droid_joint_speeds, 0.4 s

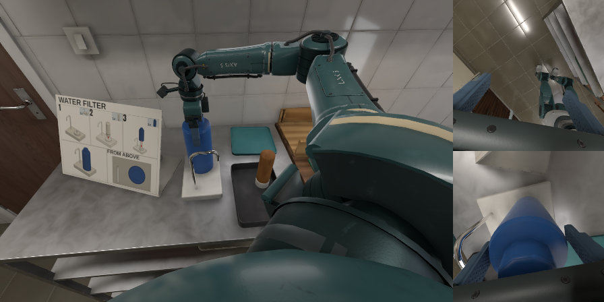R joints 106 61 -110 94 -83 83 163, 477 -352 198, 0 0 -100, 74 -67 0, 105. L joints -16 136 36 76 132 -109 15, 402 377 521, 0 0 -100, 0 -100 0, 110. Torso joints 474. Base. Head -48 43. Camera 85 -62 557, 49 -54 -68, -74 -67 0

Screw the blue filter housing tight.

[-0.05, 0.01, 0.03, 0.00, -0.03, -0.01, -0.57, 0.04, 0.00, 0.00, 0.00, 0.00, 0.00, 0.00, 0.00, 0.00, 0.000, 0.000, 0.000, 0.000, 0.00, 0.00]
